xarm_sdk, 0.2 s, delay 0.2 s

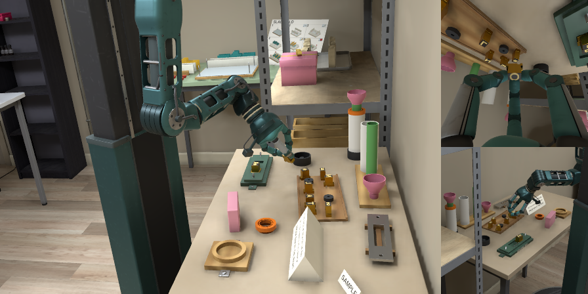R 201 289 120, 24 57 -79, -75 62 22, 10, tips 0 -19 152, 17 10 152, -1 1 149. Base. Camera 850 -805 647, -59 72 -36, 79 60 -10
arm.set_servo_cartesian([200.9, 289.2, 120.2, 164.5, 35.0, -138.9])
arm.set_gripper_position(59)
arm.move_thumb(0.0, -19.5, 152.0)
arm.move_index(17.0, 9.8, 151.8)
arm.move_middle(-1.1, 0.6, 149.0)
base.move(0.0, 0.0, 0.0)

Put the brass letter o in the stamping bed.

arm.set_servo_cartesian([100.4, 334.2, 104.1, 171.2, 15.0, -109.2])
arm.set_gripper_position(0)
arm.move_thumb(0.0, -11.7, 148.9)
arm.move_index(8.0, 2.8, 146.8)
arm.move_middle(3.3, -2.0, 146.5)
